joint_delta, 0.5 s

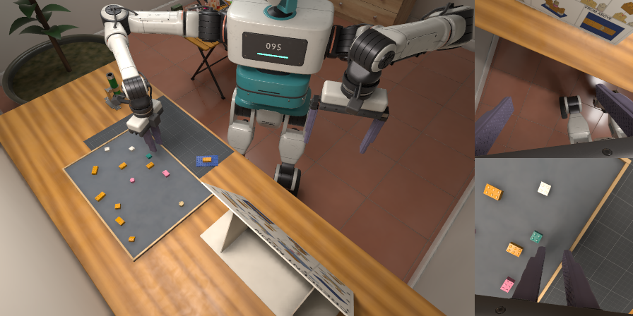R joints 113 72 -120 113 -86 79 -42, 400 -359 850, 0 1 -100, -99 16 0, 27. L joints 135 36 -114 86 -55 98 -135, 462 214 1098, 0 0 -100, 0 -100 0, 128. Torso joints 303. Base. Camera 985 90 1665, -58 -15 -80, -24 97 0

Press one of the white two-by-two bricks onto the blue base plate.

R480556510378490513475500 L501500500499500501500500 B500500500
